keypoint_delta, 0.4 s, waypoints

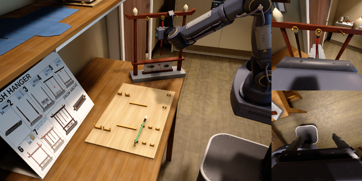R 456 459 1379, 0 100 0, 46 0 89, 110. L 125 409 1113, -19 17 97, 98 0 19, 6. Base. Camera 1498, 0 57 82, 100 1 0

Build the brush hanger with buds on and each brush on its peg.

R500500500 L497503516494500498506500500
